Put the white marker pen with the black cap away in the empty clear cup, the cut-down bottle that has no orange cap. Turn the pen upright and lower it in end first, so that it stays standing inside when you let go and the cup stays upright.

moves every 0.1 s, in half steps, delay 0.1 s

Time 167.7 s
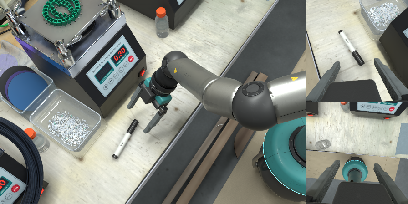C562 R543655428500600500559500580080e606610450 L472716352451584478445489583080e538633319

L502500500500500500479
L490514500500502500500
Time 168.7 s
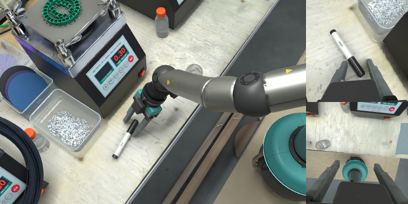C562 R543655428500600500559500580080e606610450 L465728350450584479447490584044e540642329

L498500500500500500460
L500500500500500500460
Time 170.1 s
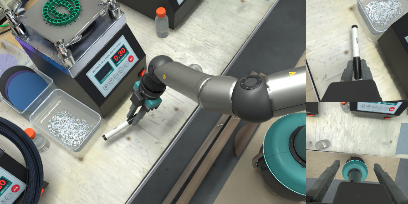C562 R543655428500600500559500580080e606610450 L469715354462592488443488581017e537632321

L537428526525496469500
L541430528525494469500
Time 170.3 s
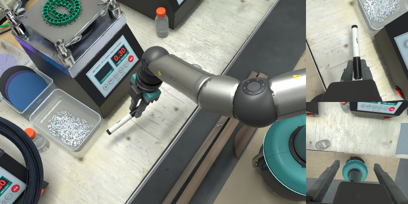C562 R543655428500600500559500580080e606610450 L473707357473596496441487579017e537628317

L543434530525494469500
L546438534525494469500
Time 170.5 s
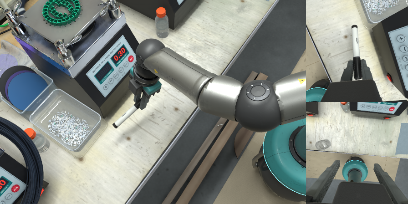C562 R543655428500600500559500580080e606610450 L478699361484599505437486577017e537626315

L550442534523494469500e499476488
L550444532523494469500
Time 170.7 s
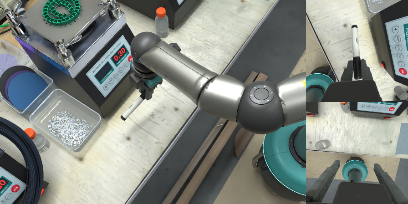C562 R543655428500600500559500580080e606610450 L483693364495599514434486574017e537623313

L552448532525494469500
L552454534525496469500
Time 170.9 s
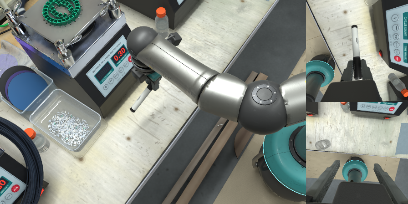C562 R543655428500600500559500580080e606610450 L489687368506597523431487571017e537622312

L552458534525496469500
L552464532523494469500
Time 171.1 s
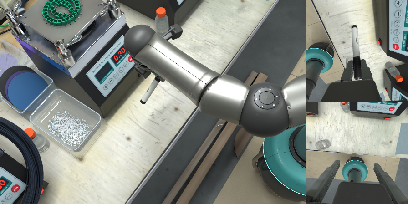C562 R543655428500600500559500580080e606610450 L494682372516593532429488569017e537622311

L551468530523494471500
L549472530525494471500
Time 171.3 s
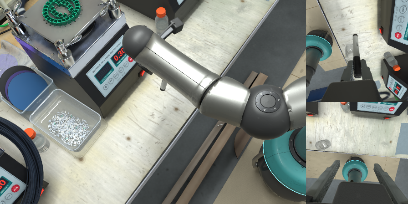C562 R543655428500600500559500580080e606610450 L500678375525588541426490567017e538622310

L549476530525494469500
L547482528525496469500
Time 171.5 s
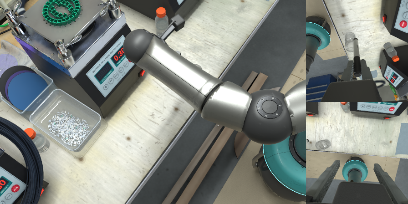C562 R543655428500600500559500580080e606610450 L505675379534580550424492564017e538624308

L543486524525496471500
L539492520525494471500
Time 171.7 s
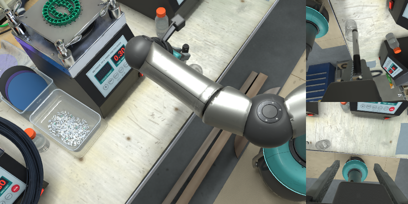C562 R543655428500600500559500580080e606610450 L510673382541571557422495563017e539626307

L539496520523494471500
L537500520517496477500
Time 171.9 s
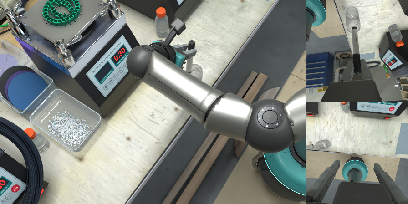C562 R543655428500600500559500580080e606610450 L514673384547561564420498561017e540629306

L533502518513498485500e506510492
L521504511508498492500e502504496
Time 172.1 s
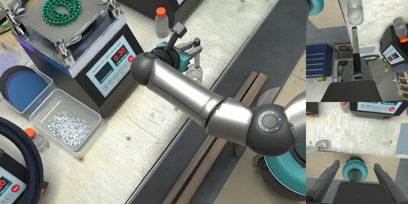C562 R543655428500600500559500580080e606610450 L518673386550554567420499560017e541630305

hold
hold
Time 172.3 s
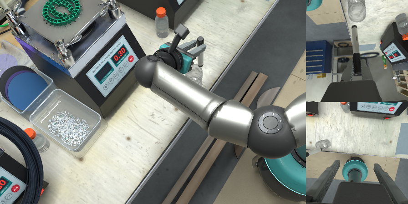C562 R543655428500600500559500580080e606610450 L519673386550553568419500559017e541630305

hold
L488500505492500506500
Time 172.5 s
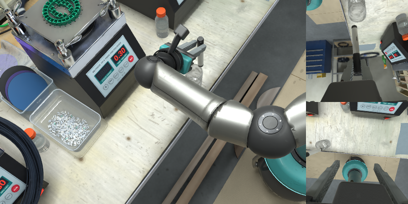C562 R543655428500600500559500580080e606610450 L519673386550553568419500559017e541630305

L478506509486502511500
L484528509488502509500
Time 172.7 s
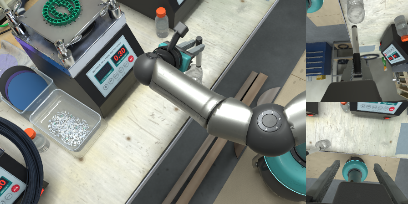C562 R543655428500600500559500580080e606610450 L516674387549558565420500560017e540629308

L494548504492500504500
L500560500
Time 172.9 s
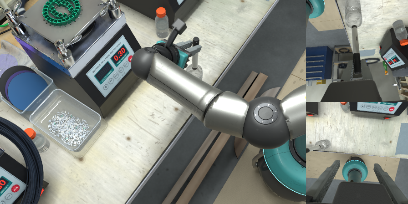C562 R543655428500600500559500580080e606610450 L516679388548561563420501560017e539631310

L502562500498500502500
L502562500
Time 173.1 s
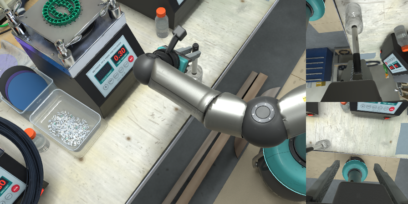C562 R543655428500600500559500580080e606610450 L516686388548561563420501560017e540634311

L500560500
L500552500
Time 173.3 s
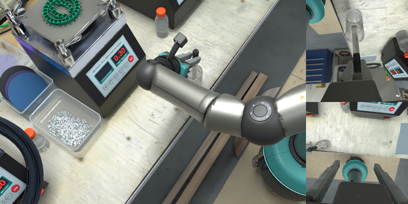C562 R543655428500600500559500580080e606610450 L516693388547561563420500560017e540637314

L502542500
L500530498
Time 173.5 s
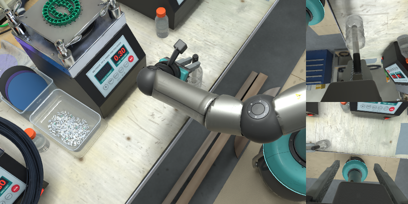C562 R543655428500600500559500580080e606610450 L516697388547561563420500560017e541639315

L500522498
L500512500
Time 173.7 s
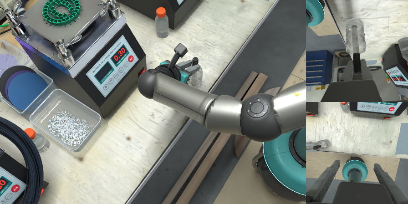C562 R543655428500600500559500580080e606610450 L516700388547562563420500560017e541640316

hold
hold
